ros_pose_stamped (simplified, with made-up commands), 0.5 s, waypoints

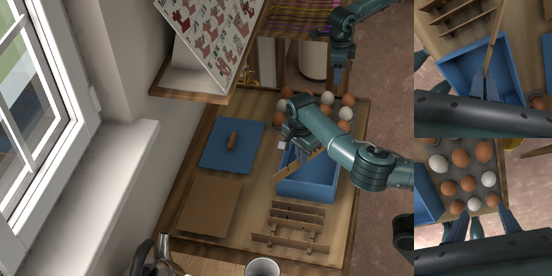R 384 -341 170, 0 0 -100, -18 -98 0, 53. L 501 -21 136, -1 0 -100, 68 -73 -1, 2. Base. Camera 513 1111 1428, 15 -68 -72, -99 -10 -11
right_pose: {position: {x: 0.3836, y: -0.3410, z: 0.1705}, orientation: {x: 0.996, y: -0.092, z: 0.002, w: 0.001}}
right_gripper: {position: 0.0534}
left_pose: {position: {x: 0.5012, y: -0.0206, z: 0.1364}, orientation: {x: -0.931, y: -0.366, z: 0.004, w: 0.002}}
left_gripper: {position: 0.0023}
base: {forward: 0.0000, left: 0.0000, turn_left: 0.000}

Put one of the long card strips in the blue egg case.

right_pose: {position: {x: 0.3836, y: -0.3409, z: 0.1705}, orientation: {x: 0.996, y: -0.092, z: 0.002, w: 0.000}}
left_pose: {position: {x: 0.4941, y: -0.0810, z: 0.1321}, orientation: {x: -0.854, y: -0.519, z: 0.002, w: 0.003}}
left_gripper: {position: 0.0000}
